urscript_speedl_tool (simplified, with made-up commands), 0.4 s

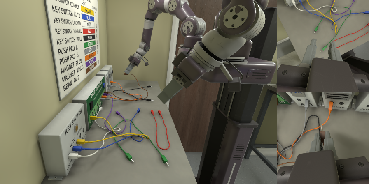R -72 285 1140, -55 81 -21, -31 3 95, 11. L 85 158 397, -47 82 34, 57 -1 82, 31. Base. Camera 419, 1 36 93, 100 -4 0

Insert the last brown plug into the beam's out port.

right: speedl(in_tool([0.023, 0.229, 0.015, -0.35, 0.01, 0.49]), a=5)
right: rq_move(255)
left: speedl(in_tool([0.000, 0.000, 0.000, 0.00, 0.00, 0.00]), a=5)
left: rq_move(171)
set_base([0.000, 0.000, 0.000])
